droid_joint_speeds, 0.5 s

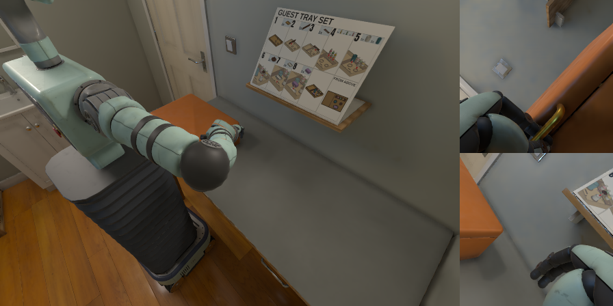R joints -6 92 -29 131 23 -32 79, 345 -343 253, 20 6 -98, 95 24 21, 50, tips 12 8 105, 18 71 106, 3 70 106. L joints -5 31 -67 112 -49 -69 109, 281 75 123, 58 -8 -81, -80 11 -59, 0, tips 12 -37 103, 18 -41 105, 4 -38 103. Torso joints 428. Base. Camera -128 -755 836, 50 48 -72, 64 -77 -7

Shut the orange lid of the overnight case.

[0.00, 0.00, 0.00, 0.00, 0.00, 0.00, 0.00, 0.38, 0.000, 0.000, 0.000, 0.000, 0.000, 0.000, 0.000, 0.000, 0.000, 0.00, -0.01, 0.00, -0.04, -0.02, 0.02, 0.03, 1.00, 0.000, 0.000, 0.000, 0.000, 0.000, 0.000, 0.000, 0.000, 0.000, 0.000, 0.000, 0.000, 0.000]
